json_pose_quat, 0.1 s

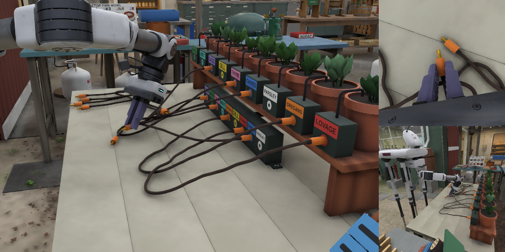R 629 -30 48, -44 -27 -85, -54 84 1, 12. Base. Camera 545 -944 388, 24 90 -36, 97 -26 0
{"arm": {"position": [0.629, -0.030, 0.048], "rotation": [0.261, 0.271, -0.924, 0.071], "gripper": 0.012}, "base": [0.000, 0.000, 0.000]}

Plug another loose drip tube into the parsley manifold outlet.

{"arm": {"position": [0.648, -0.045, 0.062], "rotation": [0.267, 0.153, -0.951, 0.037], "gripper": 0.000}}
